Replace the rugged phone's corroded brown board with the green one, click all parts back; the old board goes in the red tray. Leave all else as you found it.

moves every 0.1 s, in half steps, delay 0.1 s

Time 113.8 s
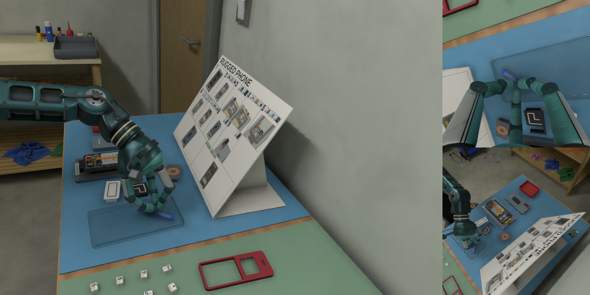C530 R474614382526596493409527530012t500484651i511506651m488507651e384547365

R451482564498472509500t500505498
R446486567500466510500m504498498
R449488567500466510500
R451488564500466510500
R453488562499466512500
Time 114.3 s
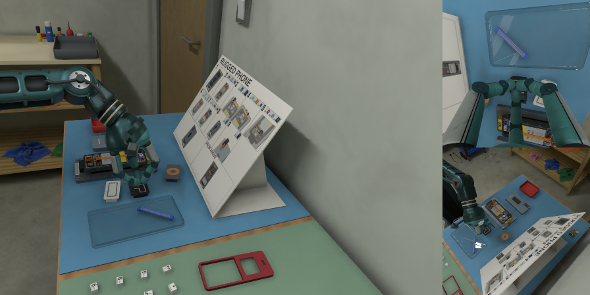C530 R461610399520598498402520503002t500489649i507504649m492504649e378548364

R453488562500466513500t500496503i506503504m495503504
R451488564501466511500t500496502i503502502m496502502
R450492565501466511500t500501500i498499500m501499500
R449498567500468510500t500500501i503502501m498501501
R454502563500472510500t500500501
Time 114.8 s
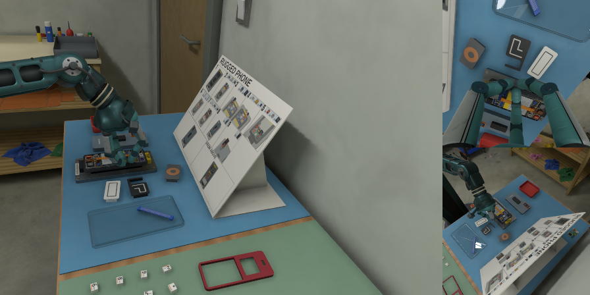C530 R449608414511599502404511476006t500487651i508505651m490506650e376548365

R457506556500478507500
R468506541501486506500i502501501
R478504529500492503500
R489502514
R496500505502498501500
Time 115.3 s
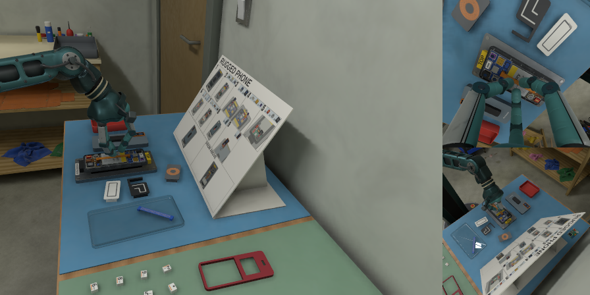C530 R440609425507600502408507462012t500486652i513507652m488507652e377548368

hold
hold
R500512500
R500522500
R500522500
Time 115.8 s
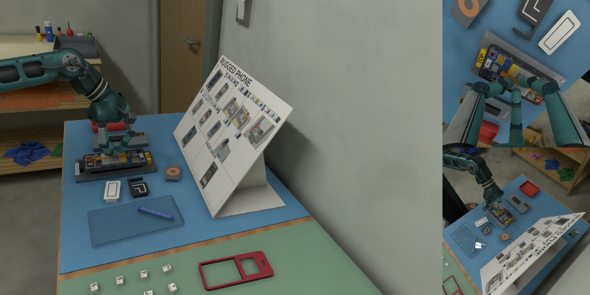C530 R440611425506600503408507462012t500486652i513507652m488507652e377548368

R502514501
R500508500
hold
Rm499500501
Rt500499501
Ri501501501
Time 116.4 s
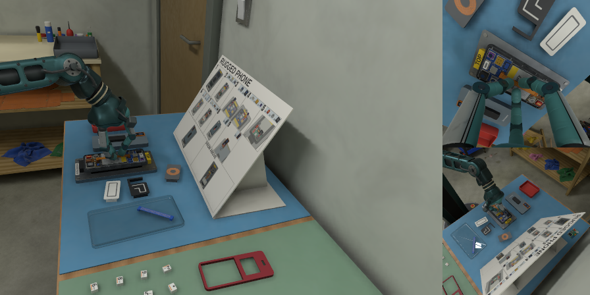C530 R440613426506600503408507462011t500486652i512507652m488507652e377548368

Rt500502501i499500501m501499501
Rt500505500i497498501m503498501
Rt500505500
Rt500506499i496498500m504497500
Rt500506500i496497500m505497500
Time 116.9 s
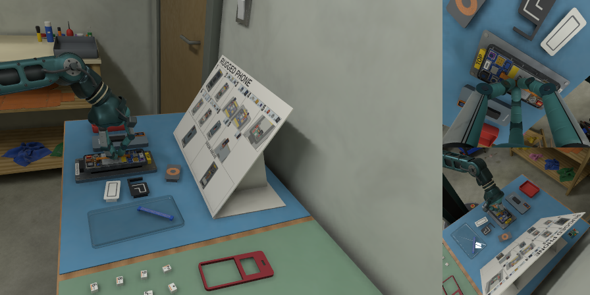C530 R441612426507600503408507462004t500490653i509505653m491505653e377548368

Ri495497500
Rm504498500
Rt500505497i495497497m505497497
Rt500508495i491495494m509495494
Rt500508495i490494493m510494493
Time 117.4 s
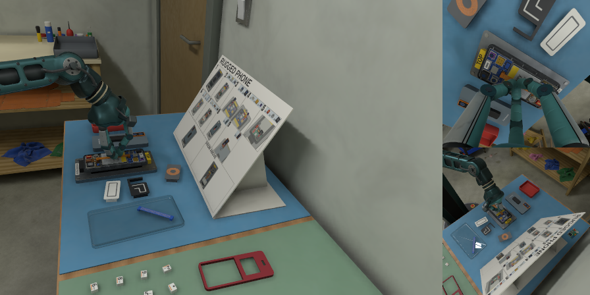C530 R441612426507600503408507462000t500493653i508505653m493504653e377548368

Rt500508496
hold
hold
hold
R498508499
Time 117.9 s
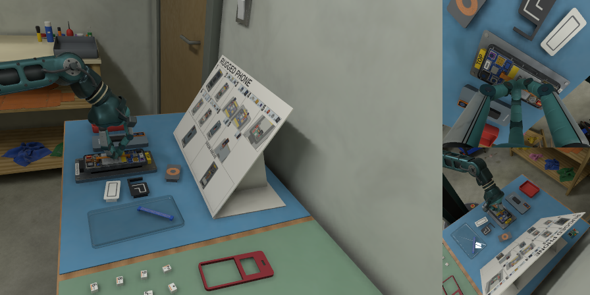C530 R441612426507600504408508462000t500494652i508504653m493504653e377548368

R498506499
R498504499
R498500499
R498498499
R498496499
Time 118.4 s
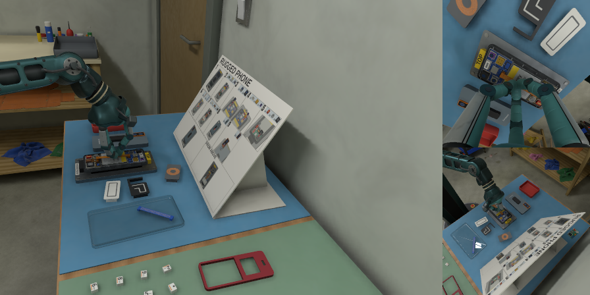C530 R441612426506600503408507462000t500494652i508504653m493504653e377548368

R498494499
R498492499
R500490500i491495495
R500490500
R500490500
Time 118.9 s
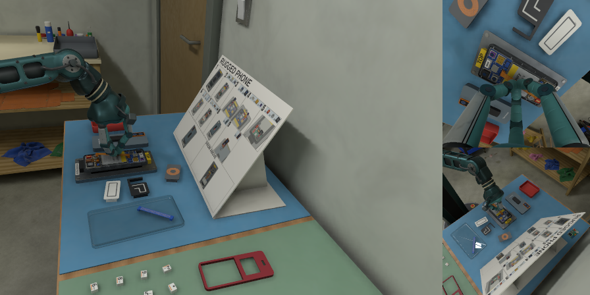C530 R440610425506600503408507462000t500494653i507504652m493504653e377548368

R500488500
R500484500
R500484500
R500488500t500504498i495497498m506497497
hold
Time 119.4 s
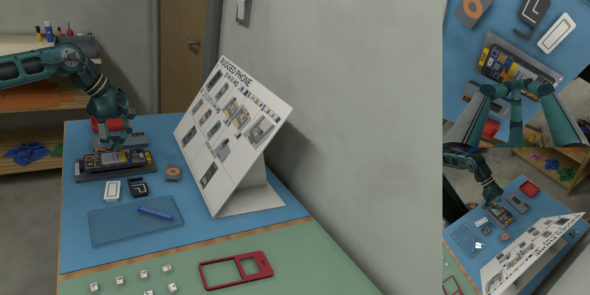C530 R440607425506600503408507462000t500494653i507504653m493504653e377548367

Ri496497497m505497497
Rt500504498
R501500496m505497497
R506498482500502497500
R512496464500506497500i495497498
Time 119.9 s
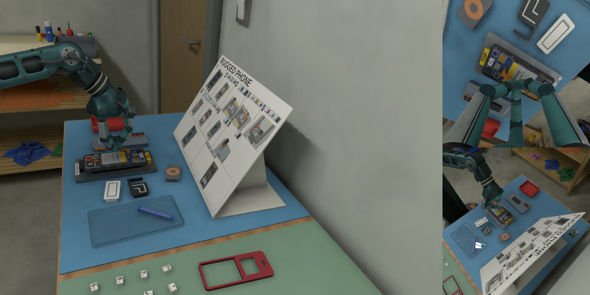C530 R441606425506600503408507462000t500493653i508504652m493504653e377548367

R521498443499512494500t500503498
R527504425500518493500
R531510413500524490500
R533514407500528490500
R533516407500530487500
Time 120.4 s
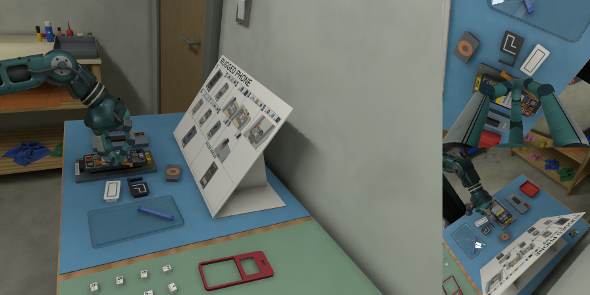C530 R448608405513599502403513478000t500493653i507504653m493504653e371549360

R533516407500530487500
R533516407500530487500m504497497
R535516408500528487500
R532516416499524489500
R527516425499520492500
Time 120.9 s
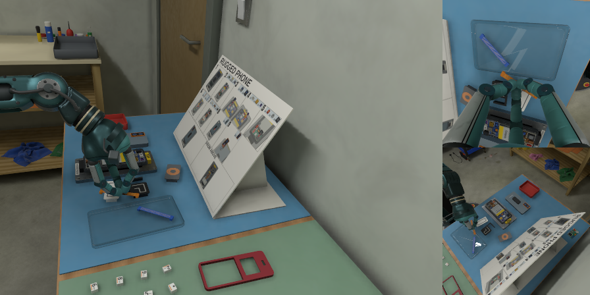C530 R457612382523597498403523503000t500493653i507504653m493504652e367549357

R521520443500516493500
R514524463499512494500
R506522482
R502516494
R500512500
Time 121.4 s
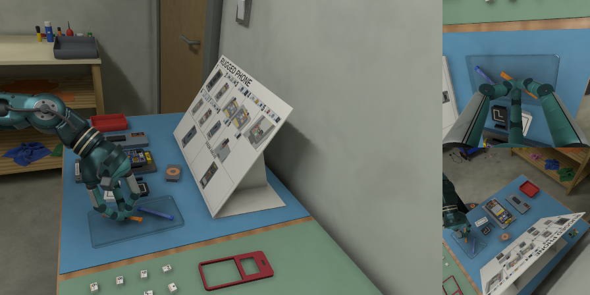C530 R460616373526596495404527511000t500493653i507504653m493504652e367549358

R500510503t500503498
hold
hold
hold
hold
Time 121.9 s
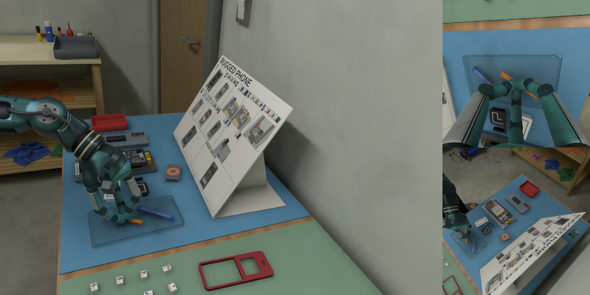C530 R460618373527596495404527511000t500492652i507504653m493504652e368549358

Ri496498497m504498498
Rt500500499i499499498m501499499
Rt500494500i504502500m496503500
Rt500490500i507504500m492505500
hold
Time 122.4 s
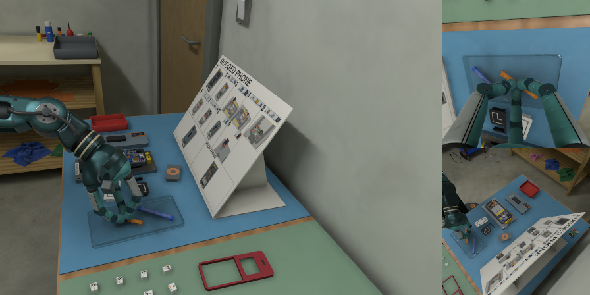C530 R460618373527596495404527511007t500488652i510506652m490506652e368549358

Rt500495500
Rt500499500
hold
Rm501500500
Rt500501500
hold
R500498500500500503500
R501488498502500514500
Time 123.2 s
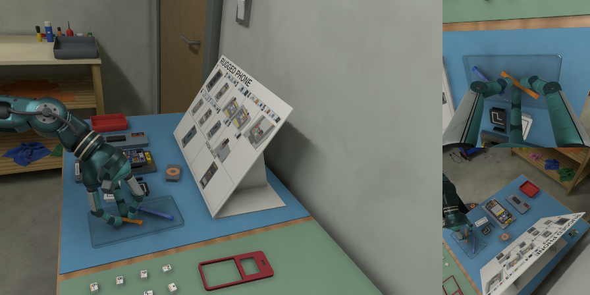C530 R460618373526596495404527511017t500484652i514508652m486508652e368549358

R504480498505500524500
R504478501505500526500
R502484501503500525500
R503486500505500524500
R503486500504500521500
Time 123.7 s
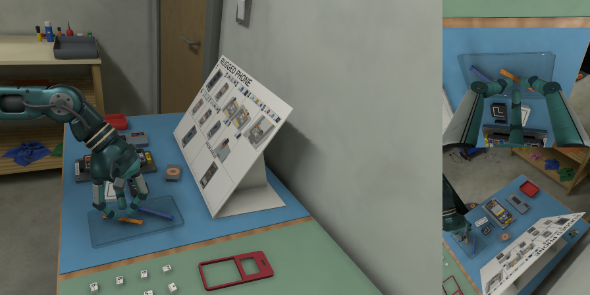C530 R460614373506600499401506512016t500484652i514508652m486508652e376548360

hold
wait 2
R500500500500500500500
hold
Rt500490504i508505504m492505504
Rt500468507i527516507m473516507
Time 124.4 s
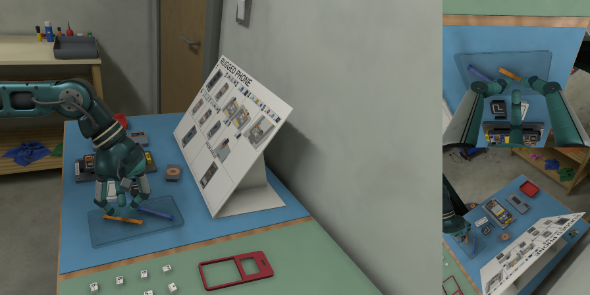C530 R460613373500600500401500512017t500484652i514508652m486508652e378548360

Rt500450504i546527503m454527503
Rt500444497i550529497m450529497
Rt500460493i536521493m464521493
Ri519511494m481511494
hold
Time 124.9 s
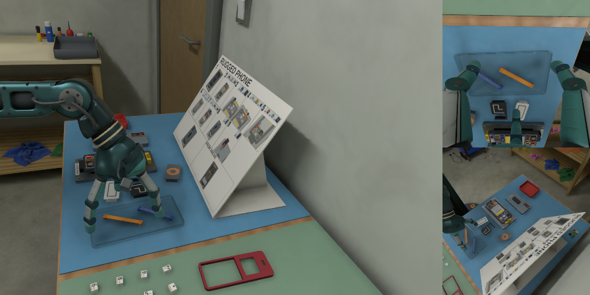C530 R460613373500600500401500512143t500419654i569540654m431540654e379548360

hold
hold
R487494517t500503501i499499500m501500500
R471490538t500514500i494497500m506497500
R455486559i489494500m510494500
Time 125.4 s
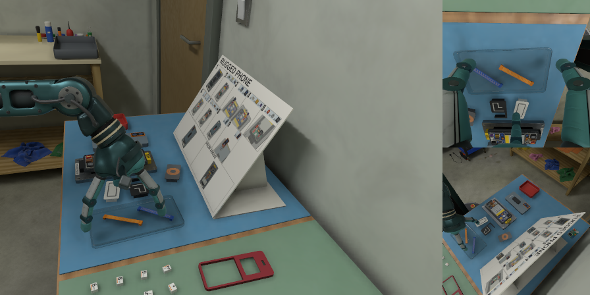C530 R459612375500600500401500512148t500417653i572541652m428542653e378548360

R444484573t500510500i490494500m510494500
R438482584t500506500i490494500m509495500
R436484587t500505500i490494500m510494500
R436490590500502503500t500505500i490494500m510494500
R433496590t500505500i490494500m510494500
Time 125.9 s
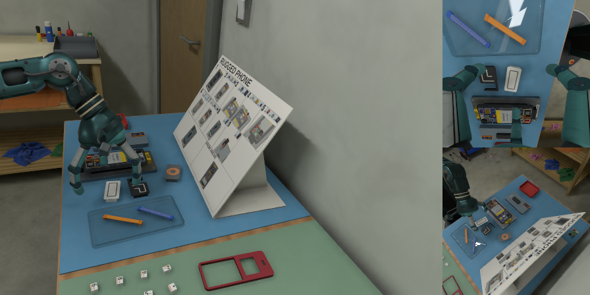C530 R442608397501600499401501512112t500434653i554531653m445532653e372549360

R435500589t500507500i490494500m510494500
R437502585t500508500i490494500m510494500
R443502577t500508500i490494500m510494500
R452502566t500508500i490494495m510494496
R464502550t500508500i490494490m510494491
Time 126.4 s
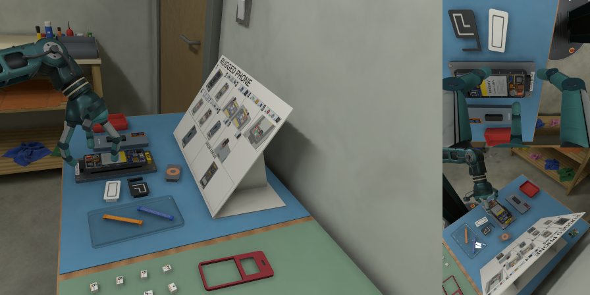C530 R427608418500600499401500513082t500445653i539523652m460523652e373548365

R474502533t500508500i490494487m510494488
R487502517t500511497i490494488m511494487
R495504506t500512493i490494493m510494492
R500504500t500512489i491495497m509495496
R501504498t500512487i492495499m508495499
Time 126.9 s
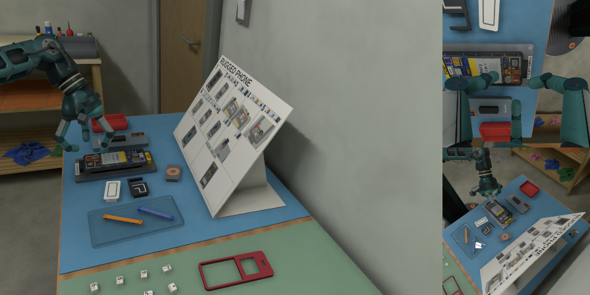C530 R423609423500600500401500512046t500461646i524514637m476514637e374548368

R501506498t500511490i493496499m510494499
Rt500509494m505497499
R500504500t500506499i495497500m505497500
R500504500t500505500m502499500
R500506500t500505500m502499500
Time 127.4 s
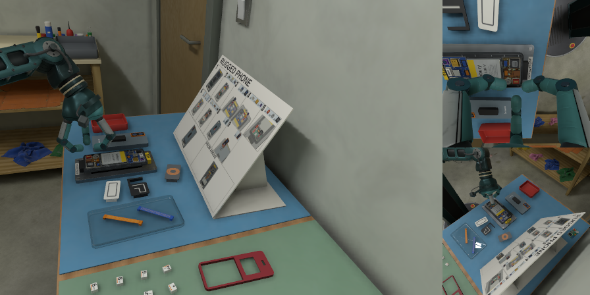C530 R424610423499600500401499513026t500474637i516509637m484509637e374548368

Rt500507500
R500504500
Rt500505500
R500504500t500501499i498499499m503498499
R500504500t500502500i500500499m501500500
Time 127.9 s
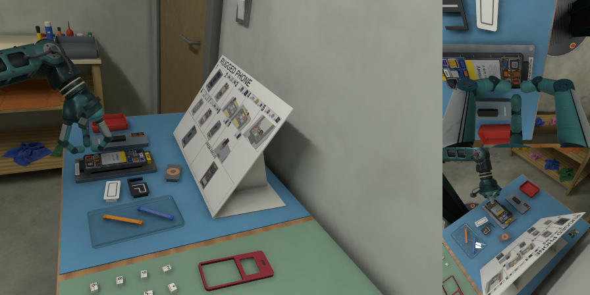C530 R424611423499600500401499512018t500482637i514508637m485508636e374548368

R500504500t500501500i501500500
R500504500
R500504500m499501500
hold
R500502500
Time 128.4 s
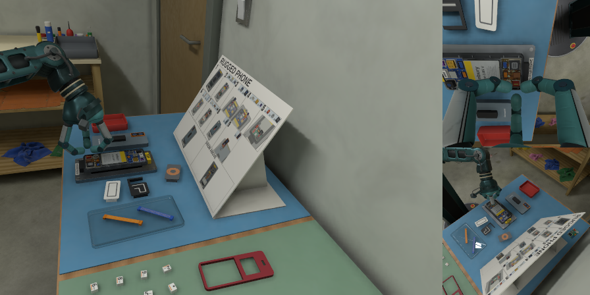C530 R424612423499600500401499512017t500483637i515508636m486508636e374548368

R500504500
hold
R500502500
R500502500
R500504500
